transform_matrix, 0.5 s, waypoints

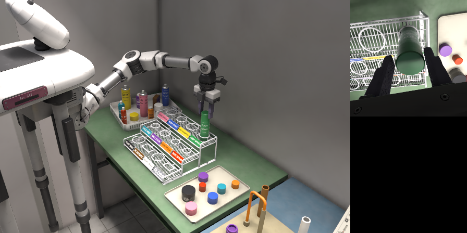R 656 -370 240, 0 -1 -100, -12 -99 1, 44. Base. Camera -381 -1081 958, 66 56 -51, 65 -76 1
matrix: 0.993 -0.116 0.004 0.656 -0.116 -0.993 -0.010 -0.370 0.005 0.010 -1.000 0.240; gripper: 0.044
base: 0.000 0.000 0.000

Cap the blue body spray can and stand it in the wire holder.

matrix: 0.993 -0.116 0.003 0.652 -0.116 -0.993 -0.011 -0.371 0.004 0.011 -1.000 0.259; gripper: 0.050
